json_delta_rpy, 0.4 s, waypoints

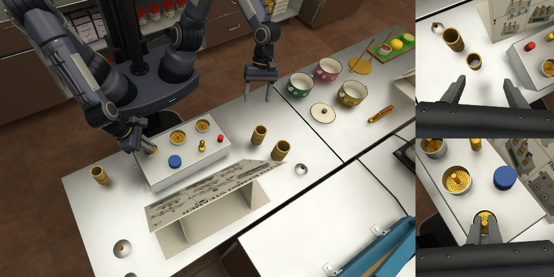R 414 -142 119, 24 42 -87, 87 -50 0, 11. L 463 274 196, 39 -23 -89, -50 -86 0, 69. Base. Camera 861 -230 918, -41 31 -86, 52 85 6

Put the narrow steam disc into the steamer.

{"right": {"position": {"x": 0.0, "y": 0.1, "z": -9.1}, "grip": 0.00}, "left": {"position": {"x": -0.2, "y": 0.0, "z": 0.1}}, "base": {"forward": 0.0, "left": 0.1, "turn_left": 0.0}}
